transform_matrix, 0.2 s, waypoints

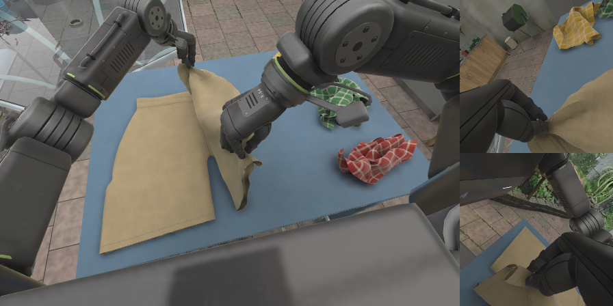R 281 -73 1039, -1 -1 -100, -9 100 -1, 0, tips 12 32 104, 18 43 106, 4 45 105, -11 39 102, -23 40 92. L 666 -8 939, 0 0 -100, -77 64 0, 0, tips 13 -31 105, 18 -43 106, 3 -41 105, -11 -38 102, -24 -40 92. Base. Head -12 60. Camera 119 -15 1331, 48 -10 -87, -21 -98 0
right matrix: -0.996 -0.088 -0.005 0.281 -0.088 0.996 -0.009 -0.073 0.006 -0.008 -1.000 1.039; gripper: 0.000; thumb: 0.012 0.032 0.104; index: 0.018 0.043 0.106; middle: 0.004 0.045 0.105; ring: -0.011 0.039 0.102; little: -0.023 0.040 0.092
left matrix: -0.643 -0.766 0.002 0.666 -0.766 0.643 -0.001 -0.008 -0.001 -0.002 -1.000 0.939; gripper: 0.000; thumb: 0.013 -0.031 0.105; index: 0.018 -0.043 0.106; middle: 0.003 -0.041 0.105; ring: -0.011 -0.038 0.102; little: -0.024 -0.040 0.092
base: 0.000 0.000 0.000
head: -0.208 1.049

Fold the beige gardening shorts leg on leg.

right matrix: -0.996 -0.088 -0.003 0.277 -0.088 0.996 -0.004 -0.026 0.004 -0.004 -1.000 1.039; thumb: 0.019 0.074 0.075; index: 0.015 0.019 0.091; middle: 0.004 0.031 0.099; ring: -0.010 0.038 0.103
left matrix: -0.644 -0.765 -0.001 0.664 -0.765 0.644 -0.001 0.017 0.001 0.000 -1.000 0.936; thumb: 0.020 -0.073 0.076; index: 0.014 -0.015 0.090; middle: 0.005 -0.029 0.098; little: -0.023 -0.040 0.092
head: -0.211 1.047
